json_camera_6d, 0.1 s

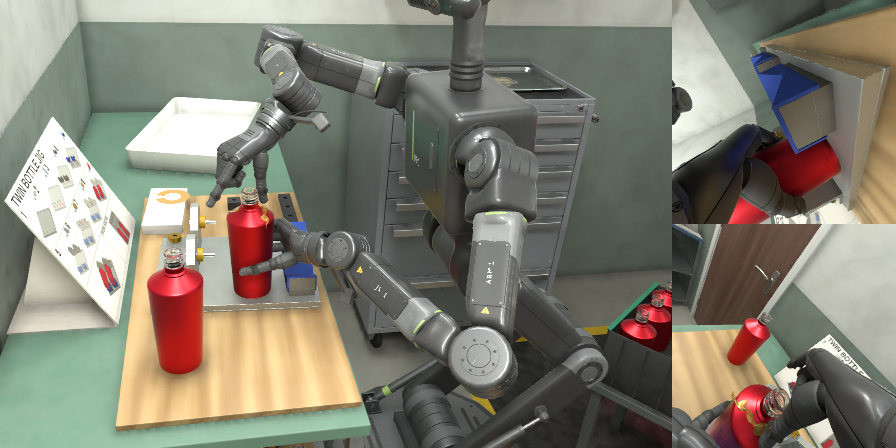R -177 -45 1225, -20 92 33, -73 9 -68, 70, tips 15 -10 123, 15 106 124, 6 44 74, -10 40 66, -21 39 60. L -169 67 1293, -96 26 5, 7 44 -90, 70, tips 16 -3 125, 21 -89 128, 5 -86 126, -13 -90 121, -28 -102 104. Base. Camera 762, 5 -89 -46
{"right": {"position": [-0.177, -0.045, 1.225], "rotation": [0.657, 0.378, -0.652, -0.727, 0.089, -0.681], "gripper": 0.070, "thumb": [0.015, -0.010, 0.123], "index": [0.015, 0.106, 0.124], "middle": [0.006, 0.044, 0.074], "ring": [-0.010, 0.040, 0.066], "little": [-0.021, 0.039, 0.060]}, "left": {"position": [-0.169, 0.067, 1.293], "rotation": [0.254, 0.861, 0.441, 0.073, 0.438, -0.896], "gripper": 0.070, "thumb": [0.016, -0.003, 0.125], "index": [0.021, -0.089, 0.128], "middle": [0.005, -0.086, 0.126], "ring": [-0.013, -0.090, 0.121], "little": [-0.028, -0.102, 0.104]}, "base": [0.000, 0.000, 0.000]}

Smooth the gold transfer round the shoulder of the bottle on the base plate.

{"right": {"position": [-0.185, -0.060, 1.232], "rotation": [0.658, 0.377, -0.652, -0.725, 0.085, -0.683], "gripper": 0.072, "thumb": [0.015, -0.011, 0.123], "index": [0.015, 0.106, 0.124], "middle": [0.006, 0.044, 0.075], "ring": [-0.010, 0.041, 0.066], "little": [-0.021, 0.039, 0.060]}, "left": {"position": [-0.168, 0.067, 1.293], "rotation": [0.258, 0.859, 0.442, 0.073, 0.439, -0.896], "gripper": 0.055, "thumb": [0.013, -0.054, 0.116], "index": [0.021, -0.068, 0.128], "middle": [0.005, -0.065, 0.121], "ring": [-0.013, -0.090, 0.121], "little": [-0.028, -0.100, 0.104]}, "base": [0.000, 0.000, 0.000]}
